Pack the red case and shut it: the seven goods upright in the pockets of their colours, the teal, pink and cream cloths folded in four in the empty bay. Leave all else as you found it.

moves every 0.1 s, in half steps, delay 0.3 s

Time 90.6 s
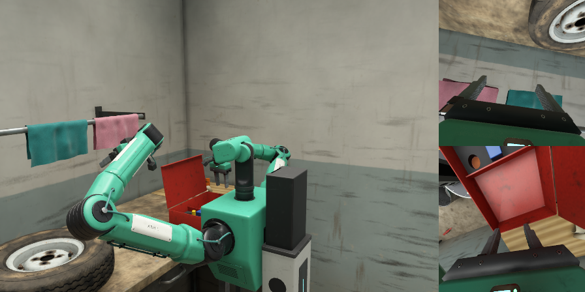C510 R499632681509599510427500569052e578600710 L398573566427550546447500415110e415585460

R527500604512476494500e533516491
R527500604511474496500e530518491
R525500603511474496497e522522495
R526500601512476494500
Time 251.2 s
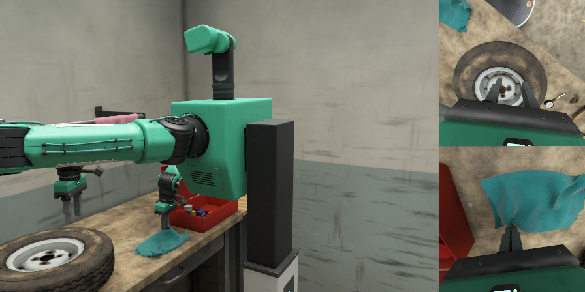C510 R434656604487599506461500408002e479559675 L380607511500600500487500401044e389532420

hold
R495500503
R487502507
R476506511
R472508513501500498500
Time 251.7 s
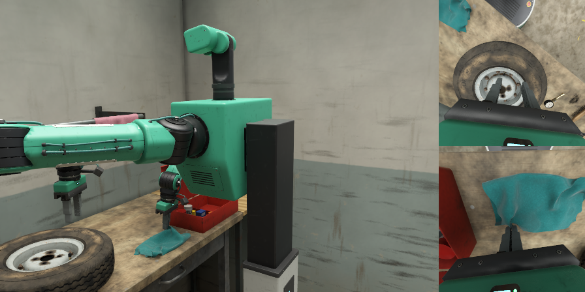C510 R436655604487599505461500408002e480559675 L380607511500600500487500401044e389532420

R474514510
R482520506
R492524504
R495524503
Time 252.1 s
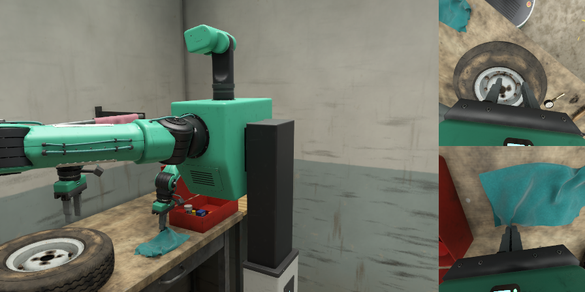C510 R431657606488599506461500408002e478559674 L380607511500600500487500401044e389532420

R499520502
R500514500
hold
R502500501
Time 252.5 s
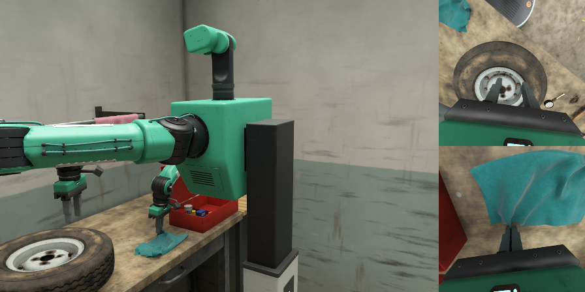C510 R427662607488599506461501408002e476562673 L380607511500600500487500401044e389532420

hold
hold
hold
hold
R505498504502500501510
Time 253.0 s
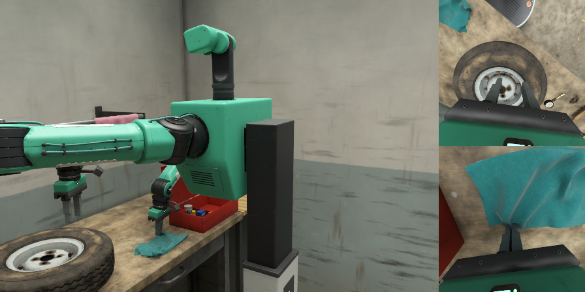C510 R427664607488599506461500408002e476563672 L380607511500600500487500401044e389532420

R507498508502500501519
R507500511
R507500511499500502509
R507498511
R508498509
